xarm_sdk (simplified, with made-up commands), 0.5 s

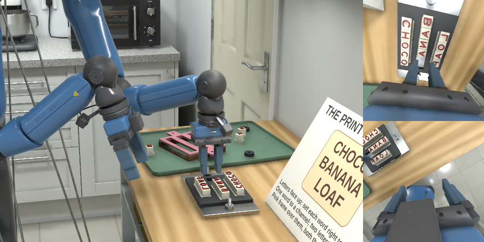R 405 -159 148, 34 6 -94, 17 -99 0, 94. L 516 79 61, 1 0 -100, -87 -49 -1, 28. Base. Camera 866 -1338 661, -28 91 -31, 96 29 0
right.set_servo_cartesian([405.0, -158.7, 148.4, 179.9, -19.9, 9.9])
right.set_gripper_position(850)
left.set_servo_cartesian([516.4, 79.4, 61.3, -179.6, -0.3, -60.6])
left.set_gripper_position(252)
base.move(0.0, 0.0, 0.0)

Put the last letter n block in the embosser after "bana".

right.set_servo_cartesian([404.4, -158.3, 148.8, 179.8, -20.0, 10.0])
left.set_servo_cartesian([405.2, 166.2, 60.4, -178.4, -1.2, -60.8])
base.move(-0.1, -0.1, 0.0)
